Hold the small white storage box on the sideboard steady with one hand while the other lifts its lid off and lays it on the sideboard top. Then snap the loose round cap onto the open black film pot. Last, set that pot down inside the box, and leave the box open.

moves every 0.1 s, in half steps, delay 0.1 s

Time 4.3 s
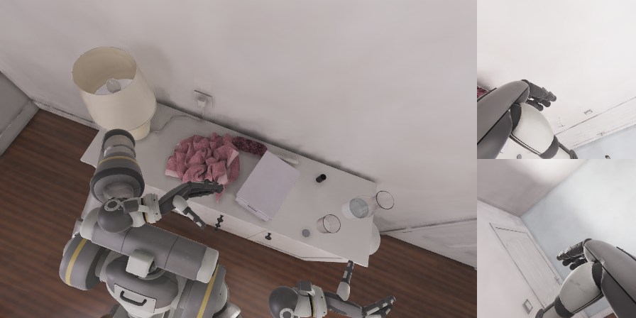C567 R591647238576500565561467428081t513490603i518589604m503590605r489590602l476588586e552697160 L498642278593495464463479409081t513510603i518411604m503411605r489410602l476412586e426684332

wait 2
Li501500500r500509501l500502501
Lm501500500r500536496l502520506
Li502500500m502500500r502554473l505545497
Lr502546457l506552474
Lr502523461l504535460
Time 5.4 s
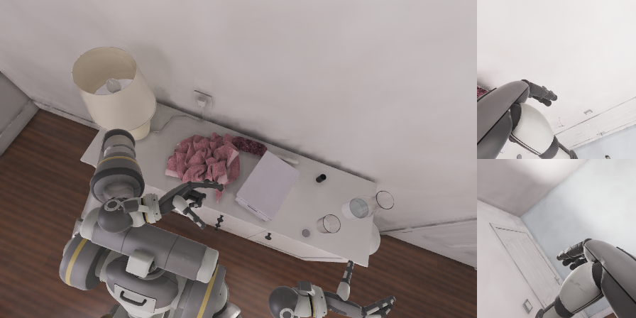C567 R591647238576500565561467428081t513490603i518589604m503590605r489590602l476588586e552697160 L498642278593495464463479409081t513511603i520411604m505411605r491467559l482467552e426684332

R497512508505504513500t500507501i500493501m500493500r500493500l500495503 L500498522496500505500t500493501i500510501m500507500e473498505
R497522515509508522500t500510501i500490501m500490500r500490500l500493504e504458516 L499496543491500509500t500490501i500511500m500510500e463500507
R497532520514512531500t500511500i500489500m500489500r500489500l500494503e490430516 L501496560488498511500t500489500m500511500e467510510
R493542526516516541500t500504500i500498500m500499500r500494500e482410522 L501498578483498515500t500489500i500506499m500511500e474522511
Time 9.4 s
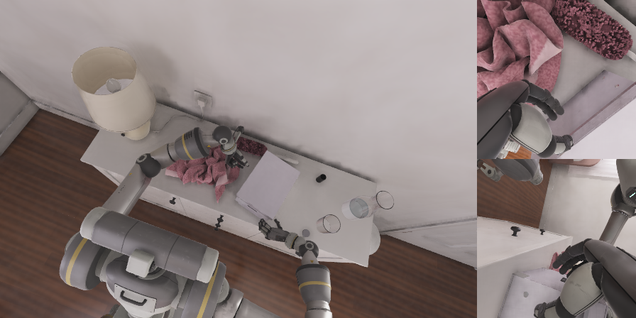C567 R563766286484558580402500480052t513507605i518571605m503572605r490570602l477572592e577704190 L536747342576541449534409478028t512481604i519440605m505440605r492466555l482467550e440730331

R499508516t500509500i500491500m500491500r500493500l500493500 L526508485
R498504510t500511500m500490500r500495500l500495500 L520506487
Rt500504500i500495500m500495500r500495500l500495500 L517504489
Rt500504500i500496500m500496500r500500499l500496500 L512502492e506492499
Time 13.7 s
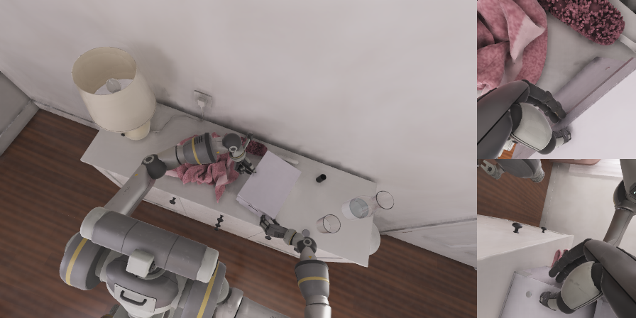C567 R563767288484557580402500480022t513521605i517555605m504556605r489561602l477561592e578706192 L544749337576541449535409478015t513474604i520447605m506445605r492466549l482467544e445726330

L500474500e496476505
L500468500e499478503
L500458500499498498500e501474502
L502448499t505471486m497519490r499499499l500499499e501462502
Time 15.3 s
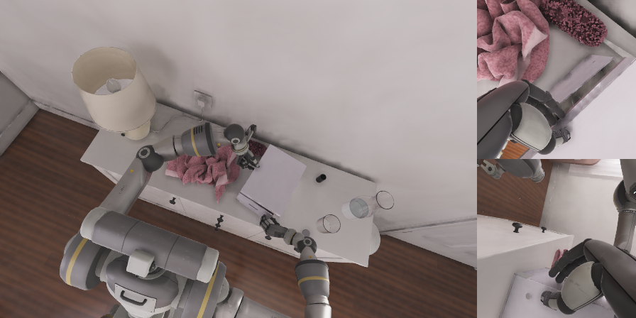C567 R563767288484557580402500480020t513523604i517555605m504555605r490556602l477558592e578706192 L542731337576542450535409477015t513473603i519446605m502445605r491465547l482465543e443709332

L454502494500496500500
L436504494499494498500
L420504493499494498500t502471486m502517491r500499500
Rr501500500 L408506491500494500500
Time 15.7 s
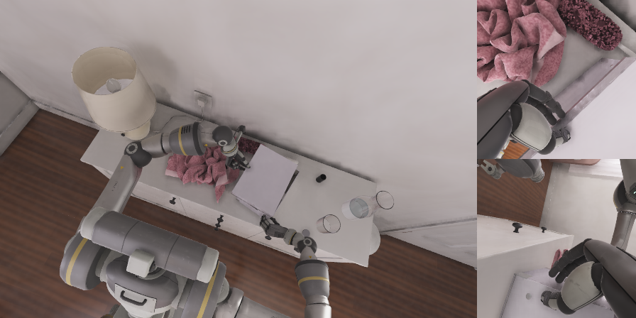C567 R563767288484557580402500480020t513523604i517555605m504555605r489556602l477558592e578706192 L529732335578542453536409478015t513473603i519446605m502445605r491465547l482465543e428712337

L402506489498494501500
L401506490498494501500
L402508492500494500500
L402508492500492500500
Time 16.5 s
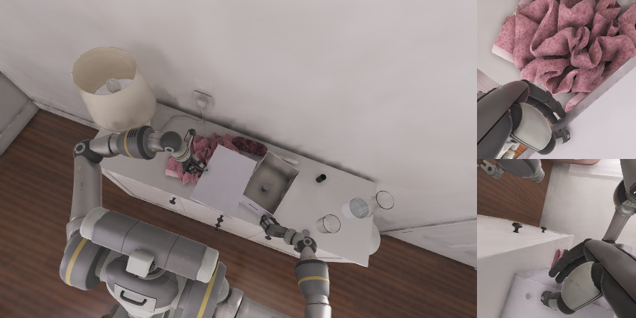C567 R563767288484557580402500480020t513523604i517555605m504555605r490556602l477558592e578706192 L486736332583542463538409482015t512473603i520447605m504445605r491464547l482465543e384717335

L402516489497490499500
L402516489497490499500
L402516489500492500500
L402518489500490500500
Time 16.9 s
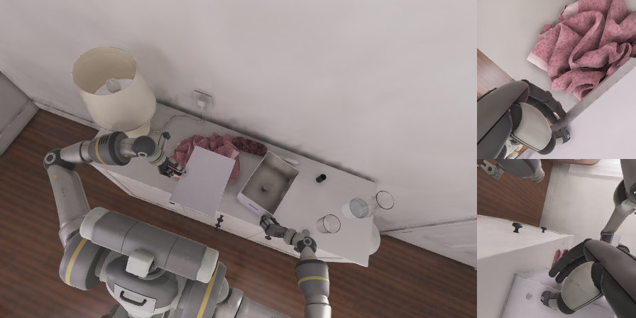C567 R563767288484557580402500480020t513523604i517555605m504555605r490556602l477558592e578706192 L465740329585542469539409485015t512473603i520447605m504445605r491464547l482465543e362719324

L404520488500490500500
L404520488500488500500
L404520488500488500500
L403520486500488500500
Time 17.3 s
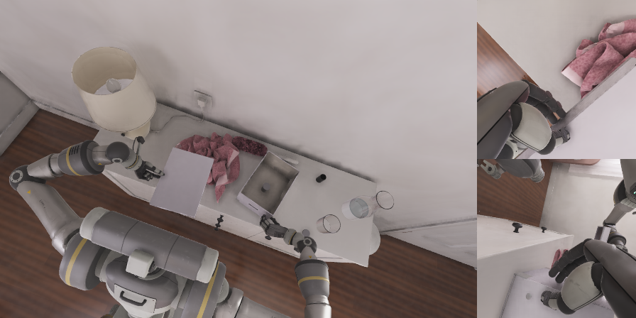C567 R563767288484557580402500480020t513523604i517555605m504555605r490556602l477558592e578706192 L444744327588542477540409489015t512473603i520447605m504445605r491464547l482465543e343717306

L403520486500486500500
L403522486498484501500
L403522486498482501500t502472487i497517493m501518490e455462386
L405522486500480500500e464464381
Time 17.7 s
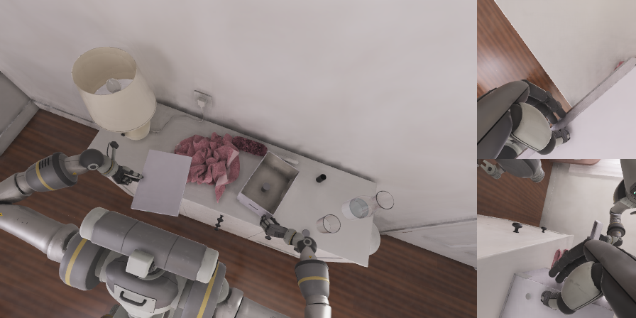C567 R563767288484557580402500480020t513523604i517555605m504555605r490556602l477558592e578706192 L423749324590542487542409494015t512473603i520447605m504445605r491464547l482465543e330709281

L404524484500478500500e476464382
L405524481498476501500e488464387
L407524480499472503500t505471486i498514494m496518491e497468392
L412524482499470503500
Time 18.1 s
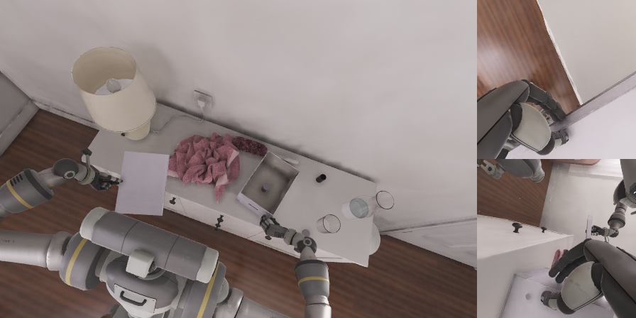C567 R563767288484558580402500480020t513523604i517555605m504555605r490556602l477558592e578706192 L402754321590543504543410503015t510473603i519448605m508444605r491464547l482465543e326701256

L417524482499468503500
L423522485500464504500
L429520489500464504500
L438518493498464505500e511486452
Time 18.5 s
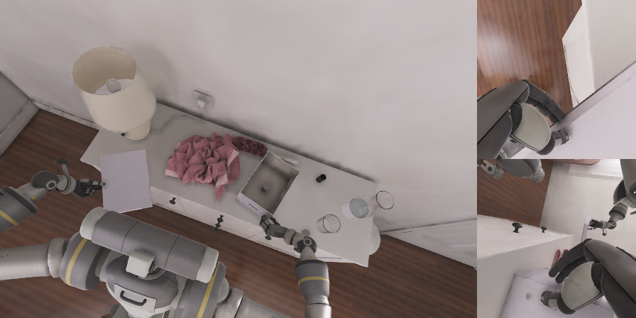C567 R563767288484557580402500480020t513523604i517555605m504555605r490556602l477558592e578706192 L385759319585545527543411514015t510473603i518447605m505444605r491464547l482465543e329695239

L446514500497462504500
L456512507497462504500t506471487m499519491
L465512511497464504500
L473510518499464503500
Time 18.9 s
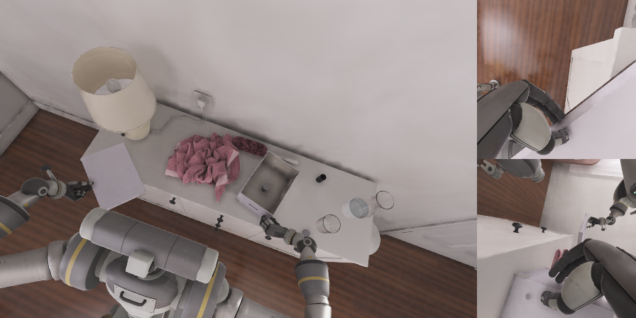C567 R563767288484557580402500480020t513523604i517555605m504555605r490556602l477558592e578706192 L374762320573548549540412527015t511473604i518447605m505445605r491464547l482465543e331692234

L482510522499462503500e499492512
L492508524499462503500
L500508527498464501500
L506510529500464500500
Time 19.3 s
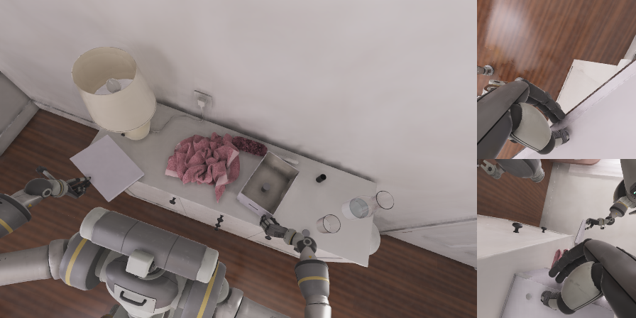C567 R563767288484557580402500480020t513523604i517555605m504555605r490556602l477558592e578706192 L371764326556550566532413538015t511473604i518447605m506445605r491464547l482465543e330690239

L511510530500464500500
L513512529500468500500
L514514527500472500500
L512516523500478500500
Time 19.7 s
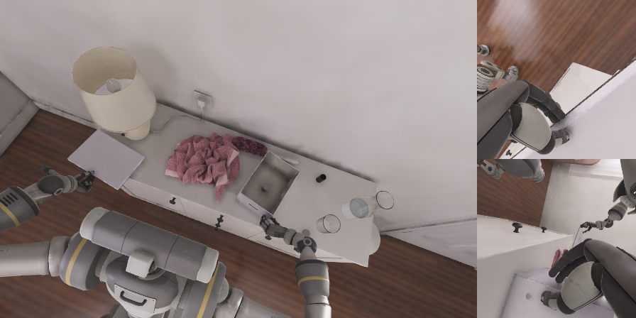C567 R563767288484557580402500480020t513523604i517555605m504555605r490556602l477558592e578706192 L373767333538550578522414545015t511473604i518447605m506445605r491464547l482465543e328692248

L512516519500484500500t507471486m499519490
L509518513500490500500
L506522508500494500500
L505522504
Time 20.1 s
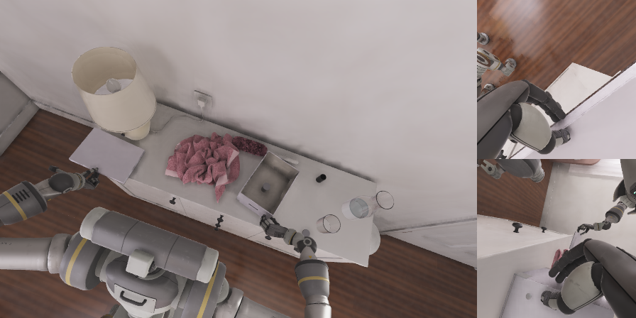C567 R563767288484557580402500480020t513523604i517555605m504555605r490556602l477558592e578706192 L375771336531550580518414547015t513474604i519448605m508445605r491464547l482465543e327695255

L502522504
L501520502
L500516500
L499512498
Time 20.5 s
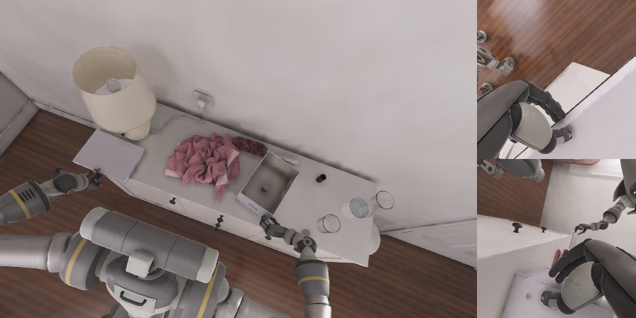C567 R563767288484557580402500480020t513523604i517555605m504555605r490556602l477558592e578706192 L375775337532550581518413547015t515473604i519447605m508445605r491464547l482465543e327697257

L499510498
Lt502472487m496520489
hold
hold
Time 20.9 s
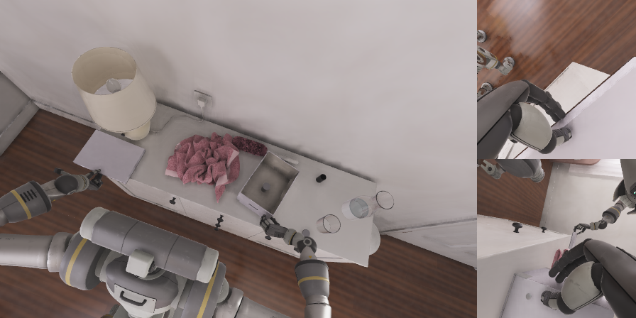C567 R563767288484557580402500480020t513523604i517555605m504555605r490556602l477558592e578706192 L375776337532550581518413547015t515473603i519447605m509444606r491464547l482465543e327697258

L501500502
L503500505t501479492i499512496m496517492
L506502508t500492498i500504499m498506498
Rt500498500i500502500m500502500r500502500l500502500 L507502510t500501500i500499500m501500500
Rt500494500i500506500m500506500r500505500l500505500 L506500508m500499500
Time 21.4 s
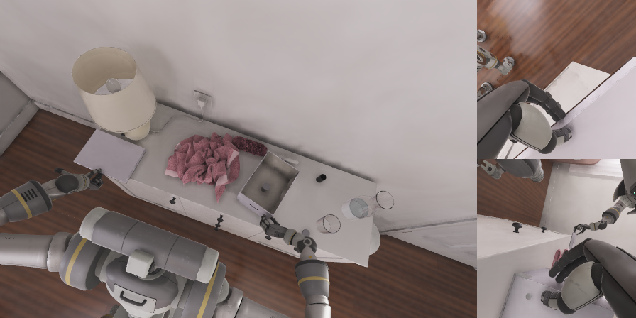C567 R563767288484557580402500480020t513523604i517555605m504555605r490556602l477558592e578706192 L376777338532550581518413547016t515473604i519446605m509444606r491464547l482465543e327698260

Rt500491500i500509500m500509500r500509500l500509500 L505500504t500501500i500499500m501499500
Rt500489500i500511500m500511500r500511500l500510500 Lt500501500i500499500m500499500
R501500497t500489500i500511500m500511500r500512500l501509500 L502502499t500503500i500496500m501497500
R501498493t500488500i500511500m500511500r500511500l500511499 L499500494t499508500i500493500m500494499r500500501l500501502e499504489
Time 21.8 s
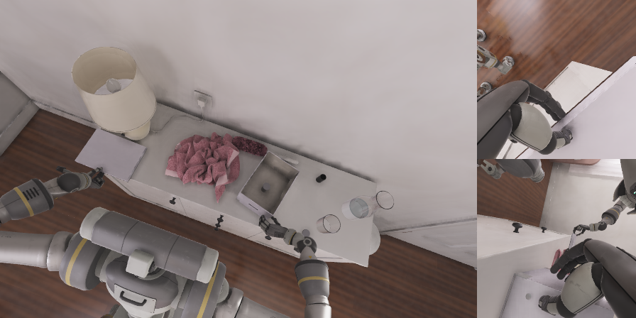C567 R563767288484557580402500480039t513514604i518565605m504565605r490566602l477568592e578706192 L377777339531550581518414547019t515475604i519445605m509442606r491464547l482465543e327698260

R502496486t500491500i500509500m500509500r500508500 L494498488t498513500i500490500m500492499r500503503l500501503
R504490478i500505500 L488492486t498514500i500489500m498491499r500502505l501502503
R506486468 L481484485t499509501m498494500r500501503l501501504
R508478458 L474476489t499504501r500500502l500500503
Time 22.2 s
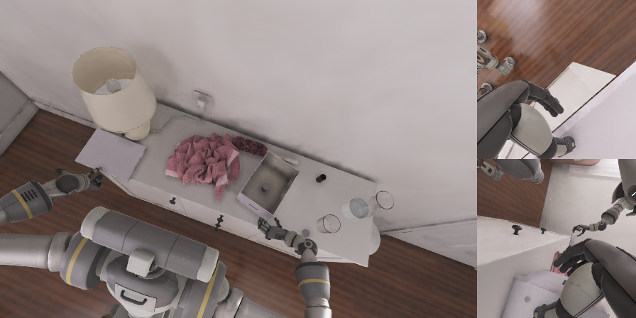C567 R563766285484557580402500480059t512504604i518575605m503576605r490575602l477577591e576702188 L375776336531550581518414547042t513488604i520435605m508433605r492466551l482467546e327697255

R509470453 L467468492m498500500r500500502
R509466453e474472462 L463464494t500499500m498500500l500500501
R508466453e474478462 L462460495r500500502l500500501
R506474463 L461456498r500500502
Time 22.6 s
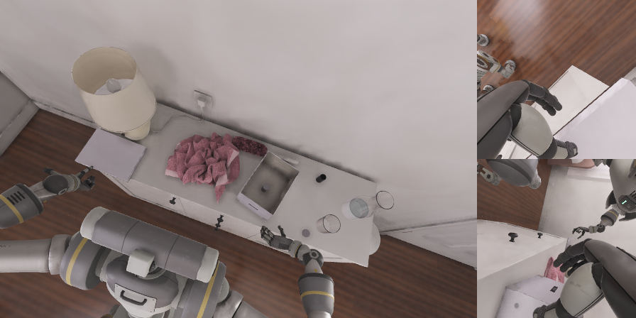C567 R565759275484557580402501481060t512503604i518575605m503576605r490576602l477577591e570696180 L368768334531550581518414547046t513490605i519432605m506432605r492466553l482467548e329691247

R503484476 L459450499
R502492490 L460444500r500500502l501500501
L463444503e509496464
L471456501
